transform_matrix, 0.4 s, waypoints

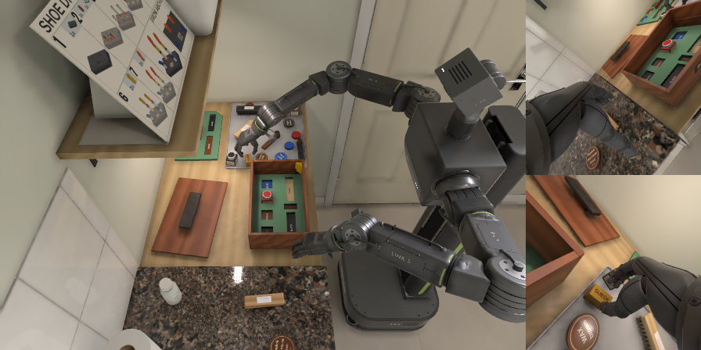R 679 -205 63, 1 0 -100, 99 16 0, 34, tips 12 16 104, 20 63 106, 5 62 105, -8 34 56, -18 33 50. L 468 284 191, 0 0 -100, -97 25 0, 81, tips 13 10 103, 18 -89 104, 3 -90 105, -11 -90 102, -24 -88 86. Base. Camera 576 732 1088, 3 -63 -78, -100 -1 -3
right matrix: -0.157 0.988 0.006 0.679 0.988 0.158 -0.005 -0.205 -0.005 0.005 -1.000 0.063; gripper: 0.034; thumb: 0.012 0.016 0.104; index: 0.020 0.063 0.106; middle: 0.005 0.062 0.105; ring: -0.008 0.034 0.056; little: -0.018 0.033 0.050
left matrix: -0.249 -0.968 -0.004 0.468 -0.968 0.249 0.000 0.284 0.001 0.004 -1.000 0.191; gripper: 0.081; thumb: 0.013 0.010 0.103; index: 0.018 -0.089 0.104; middle: 0.003 -0.090 0.105; ring: -0.011 -0.090 0.102; little: -0.024 -0.088 0.086
base: 0.000 0.000 0.000

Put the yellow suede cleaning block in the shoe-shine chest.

right matrix: -0.149 0.989 0.005 0.680 0.989 0.149 -0.005 -0.204 -0.006 0.004 -1.000 0.040
left matrix: -0.249 -0.968 -0.004 0.469 -0.968 0.249 0.000 0.284 0.001 0.004 -1.000 0.191
